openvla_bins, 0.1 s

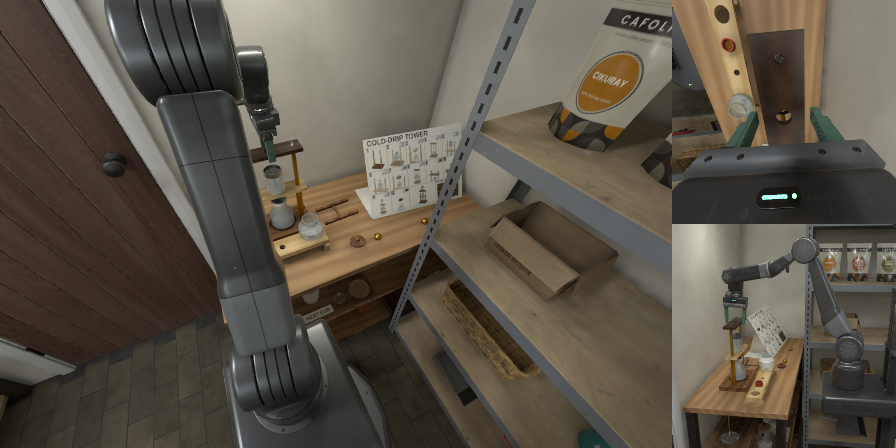R -201 -218 761, -3 63 77, -42 -71 56, 74. Base. Camera 1458, 0 -68 -73

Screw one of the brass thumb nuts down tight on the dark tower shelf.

129 122 122 128 129 128 173 128 128 128
